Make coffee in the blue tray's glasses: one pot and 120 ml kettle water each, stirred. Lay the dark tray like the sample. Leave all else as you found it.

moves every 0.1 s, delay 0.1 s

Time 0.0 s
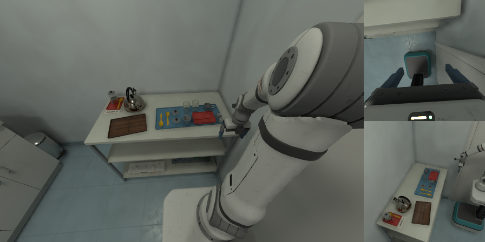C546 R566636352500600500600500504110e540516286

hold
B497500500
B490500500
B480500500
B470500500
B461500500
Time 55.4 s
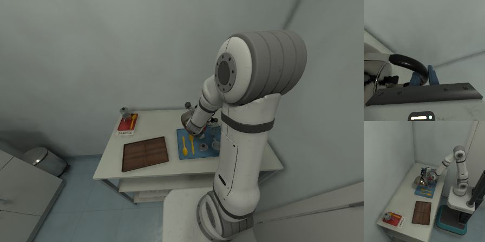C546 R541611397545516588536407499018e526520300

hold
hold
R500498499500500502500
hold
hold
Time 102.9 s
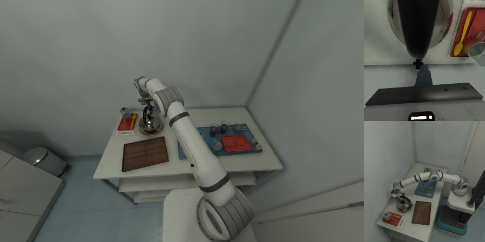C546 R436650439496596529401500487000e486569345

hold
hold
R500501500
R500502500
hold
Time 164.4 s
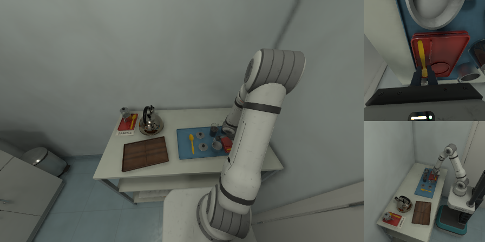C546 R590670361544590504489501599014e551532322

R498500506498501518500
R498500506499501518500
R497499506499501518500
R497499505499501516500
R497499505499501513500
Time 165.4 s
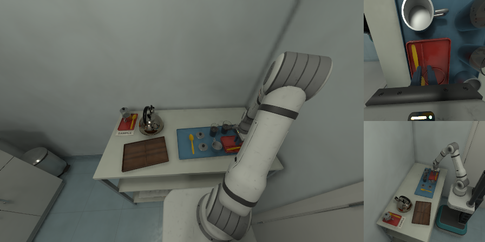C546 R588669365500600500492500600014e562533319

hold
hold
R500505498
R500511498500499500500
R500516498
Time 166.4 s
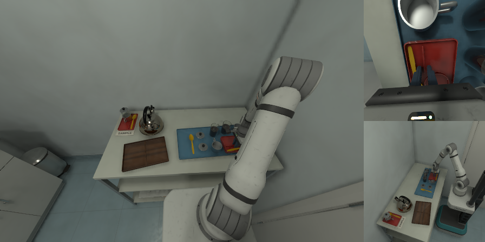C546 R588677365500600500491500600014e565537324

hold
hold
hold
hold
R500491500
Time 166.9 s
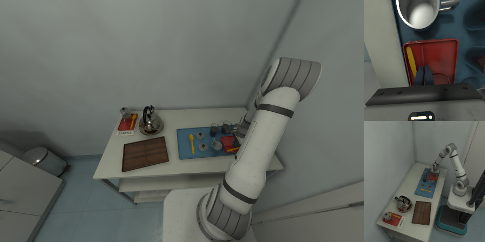C546 R588678365500600500491500600004e565537324

R499480500
R497466499500499500500
R491455498500496500500
R479453497500491500500
R467459496500487500500
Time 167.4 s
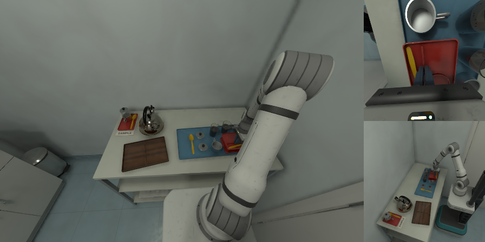C546 R587666364500600500488500599003e560530316

R457473495500484500500
R452485494500482500500
R450494494500480501500
R450498494500480501500
R450500494500480501500
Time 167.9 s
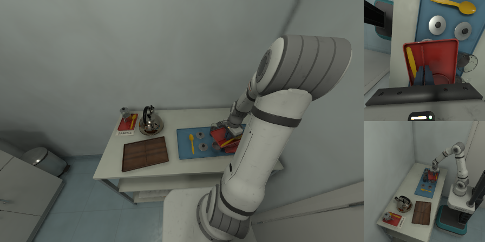C546 R565653362500600500460500592003e546522305

R450500494500480500500
R450500494500480500500
R450499495501481501500
R450499494501481501500
R450500494500480501500
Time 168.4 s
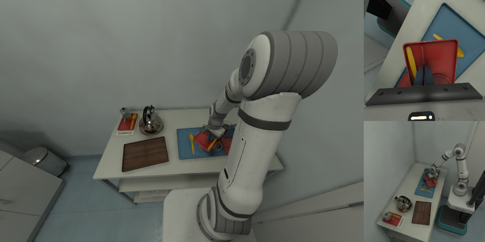C546 R542653359500600499433501574003e536520301

R449500494500480500500
R449500495500480501500
R449500494500480501500
R450500494500480501500
R450500495500481501500
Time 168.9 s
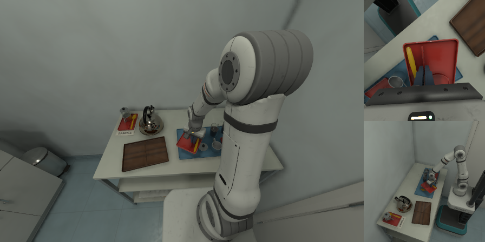C546 R513652356500600500410500543003e526520300

R450499495500480501500
R449499495500480500500
R449500495501480500500
R449502494500481501500
R450506495500481501500
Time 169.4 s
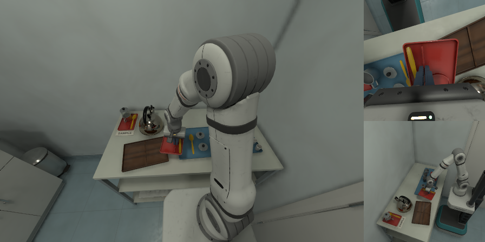C546 R487652353501600500400501509003e516521301

R451516495500481501500
R455527496500483501500
R468535497500488501500
R481536499500493501500
R492529500500496501500
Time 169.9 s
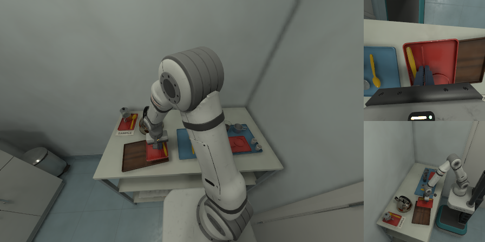C546 R465662351500600500402500479003e501528308

R496518500
R499508500
hold
hold
hold
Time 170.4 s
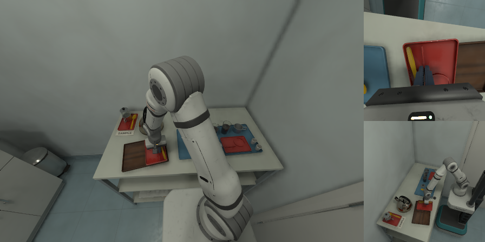C546 R462671351500600500403499476003e496533313

hold
R499503506
R498508512
R497514514500501500500
R497517511
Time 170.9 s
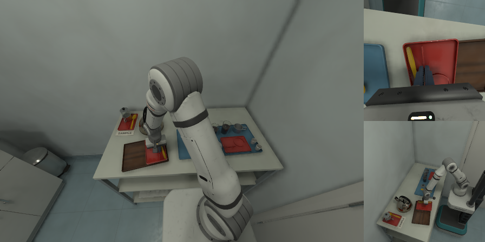C546 R462673353500600500403499476003e495535315

R498516506
R500512503
R500508501
R500505500
hold
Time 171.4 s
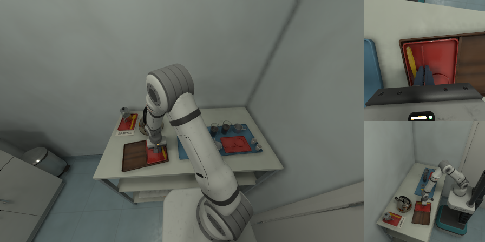C546 R461680356500600499403500476003e491540320

hold
hold
R500501499500500500510
R500501499500500500509
hold
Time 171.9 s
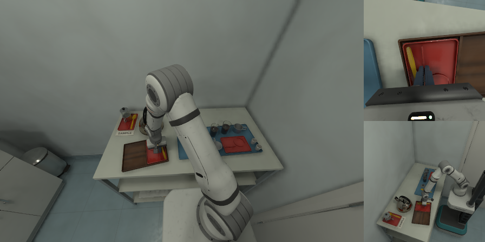C546 R461681356500600500403500476003e491540321

hold
hold
hold
hold
hold
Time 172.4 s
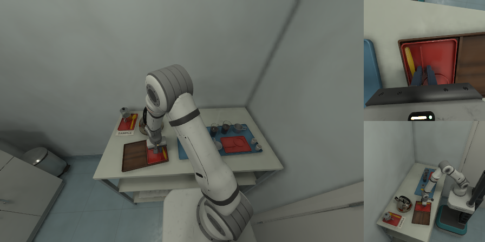C546 R461681356500600500403500476013e491540321

R500492500
R502482500500501500500
R511470501500504500500
R523465501500508500506
R536469503500514500500
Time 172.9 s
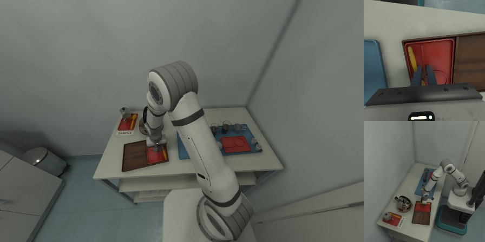C546 R463674356500600500402500479012e495536317

R545478503500518500500
R550487503500519500500
R550492504500519500500
R550496504500520499500
R550499504500520499500
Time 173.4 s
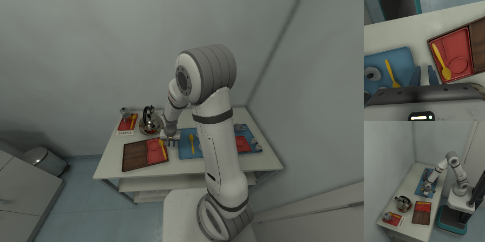C546 R485664358499600500400499508018e511527312

R550500504500519499500
R550500504500519500500
R550500504500519500500
R550501504500520499500
R549501504500520499500
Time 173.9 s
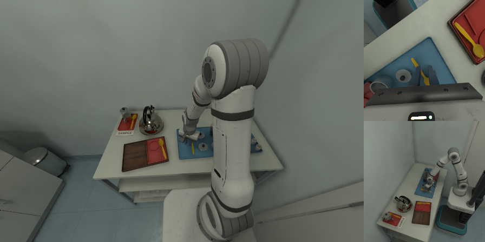C546 R511663360499600500409499542018e524525312

R549500504500519499500
R550500504500519499500
R550500504499519499500
R550500504500520500500
R550500505500520500500
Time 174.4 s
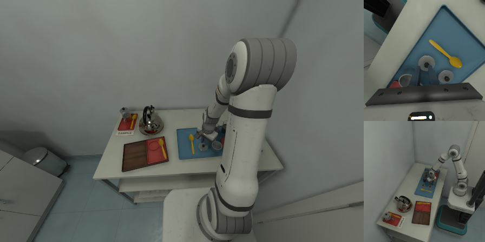C546 R537663362499600500430500571018e535525313

R550500504500519499500
R550500505500519499500
R550500505500519499500
R550501504500520499500
R550503504500520499500
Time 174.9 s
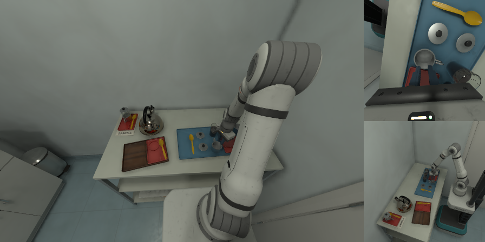C546 R563663363499600500458499591018e548526314

R549506505500519500500
R543513504499516500500
R534518503499513499500
R520518502500508499500
R508514501
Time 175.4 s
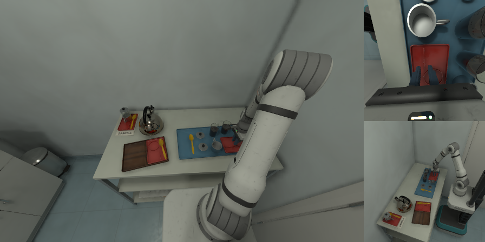C546 R586669365499600500488500599018e561532319

R502508500
R500503500500500499500
hold
hold
hold
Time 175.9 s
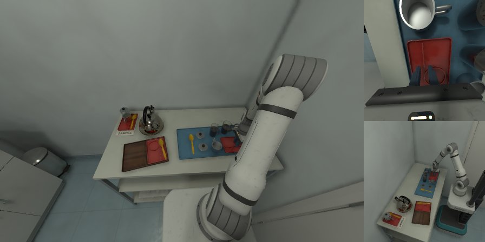C546 R589673365500600500491500600018e563535322

R499505500
R498510499
R498516499
R499517499
R499514499
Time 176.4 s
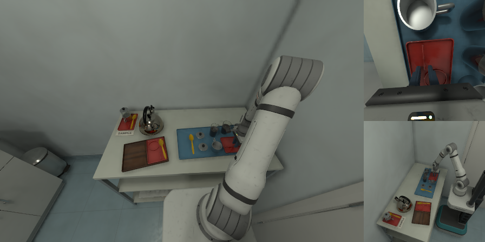C546 R588676365500600500491500600018e564537324

R500509500
R500505500
R500502500
hold
R500499500500500500482
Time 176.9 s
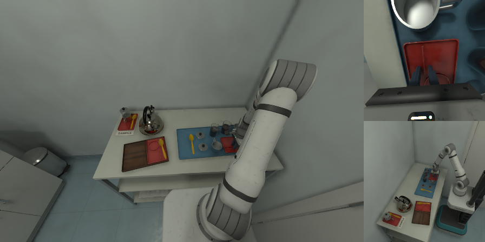C546 R588681365500600500491500600018e566539327

hold
R500500500
hold
hold
hold
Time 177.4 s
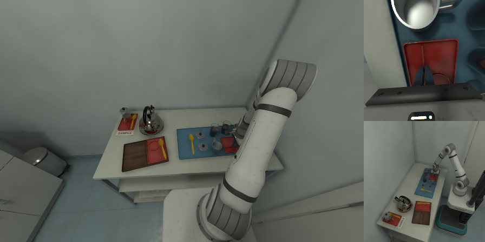C546 R588681365500600500491500600004e566539327

hold
hold
R500491500
R500480500
R497465499500499500500
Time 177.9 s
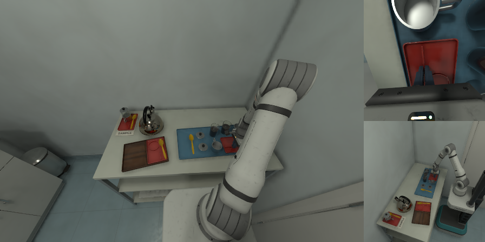C546 R588680365500600500491500600003e565539326

R493455498501498500500
R484450497501495500500
R473453495500492500500
R461463494500488500500
R453474493500485500500
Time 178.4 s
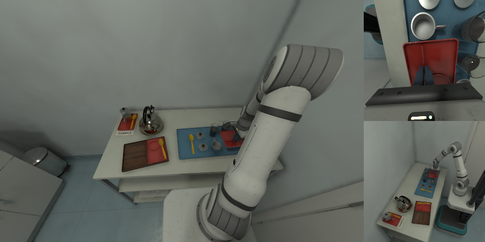C546 R581658364500600500485500599003e555526311

R448485492500483501500
R445492492500483501500
R443497492500483500500
R443499492500482500500
R443500491500482501500
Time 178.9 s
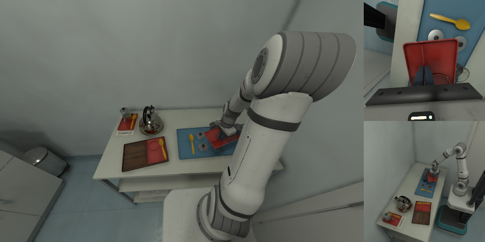C546 R555651360500600500457500590003e541520301

R444500492500482501500
R443500492500482501500
R443500492500482501500
R443500492500483501500
R443500492500483501500
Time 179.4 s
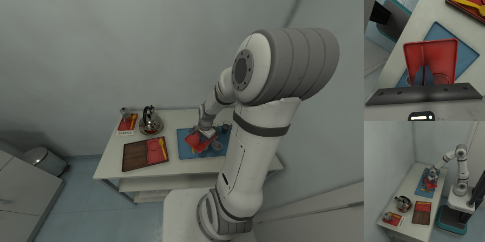C546 R528651356500600500433500574003e531519297

R443500492500482500500
R443500492500482500500
R443500492500482501500
R443500493500483501500
R443499493500483501500
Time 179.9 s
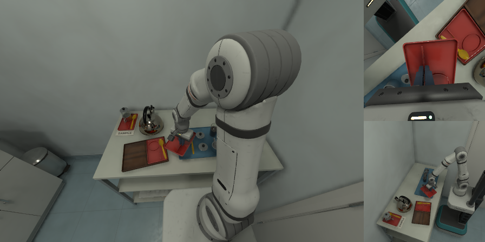C546 R496651352501600500411501547003e521520297

R442499492500482501500
R442500492500482501500
R443500492500482501500
R443500493500482501500
R443501493500483501500
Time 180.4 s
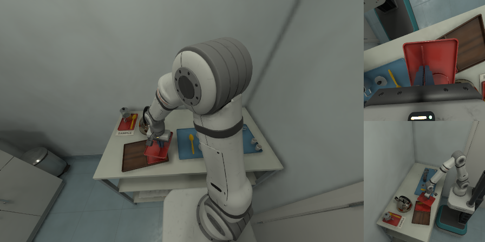C546 R470650348500600500402501520003e508523299

R442504493500483501500
R443510493500483501500
R448520493501484501500
R455530494501486501500
R468537496500490501500
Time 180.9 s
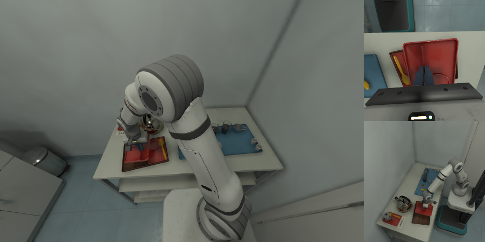C546 R441653344500600500401500489003e491530302

R481538498500494500500
R492529500
R497518500
R500508500500500501500
hold
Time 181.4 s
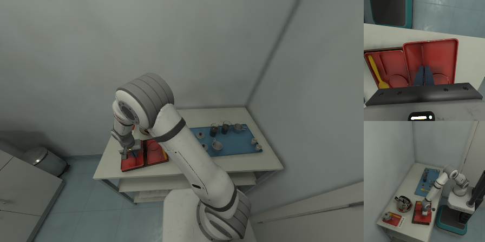C546 R429670343500600500403500476003e479540307

hold
hold
hold
R498503506
R495508511
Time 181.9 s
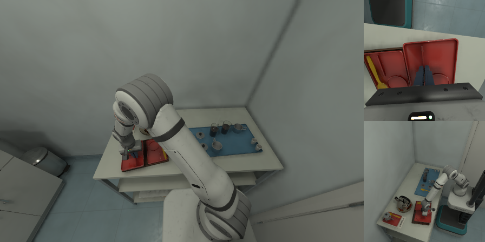C546 R429671343500600500403500476003e479541308

R495514513
R496517511
R498516507
R499512503
R500508500
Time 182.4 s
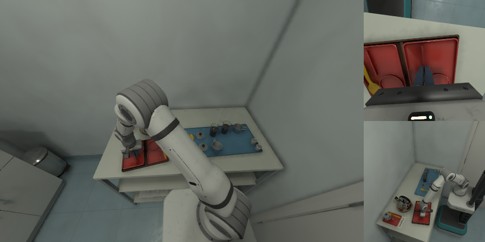C546 R427678348500600500403500476003e475547312

R501505499
hold
R500500500
hold
hold
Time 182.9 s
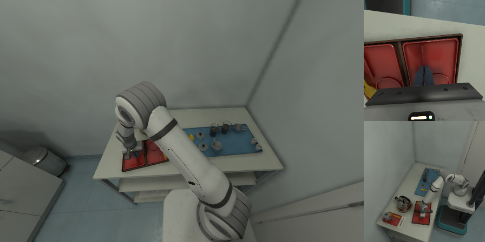C546 R427681348500600500403500476003e474548313

R500501500500500500511
hold
hold
hold
hold
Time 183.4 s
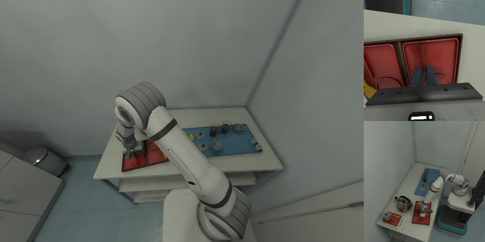C546 R427681348500600500403500476014e474548313

hold
hold
hold
hold
R500490500
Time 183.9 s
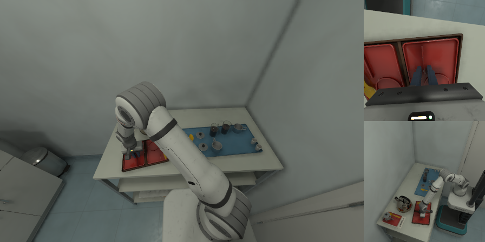C546 R427681348500600500403500476014e474548313

R502481500500502500512
R507475501500507500500
R513477503500513500500
R517484505500518500500
R519493505500520500500
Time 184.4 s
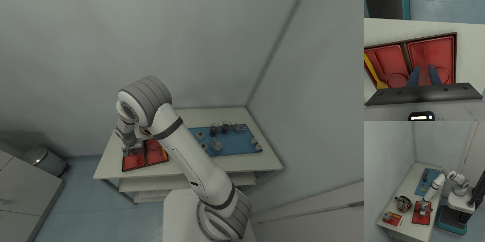C546 R430672349500600500401500486026e479542311

R519498505500520500500
R519500504500520500500
R519500505500520500500
R519500505500520500500
R518500505500520500500
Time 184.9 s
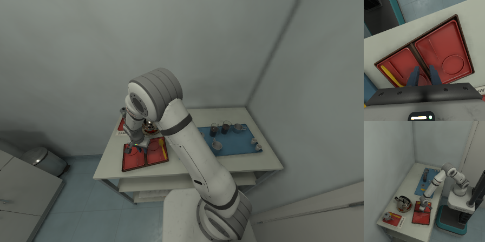C546 R440671351499600500402499522026e484539312

R519500504500520499500
R519500504500520499500
R519500505500520500500
R519500505500520500500
R519500505500520500500
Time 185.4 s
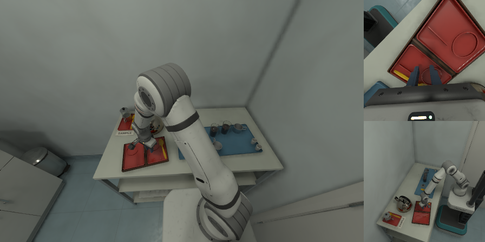C546 R449671354500600500416499555026e489537313

R519500505500520500500
R519500505500520500500
R519500505500519500500
R518500505500519500500
R519500504499520500500
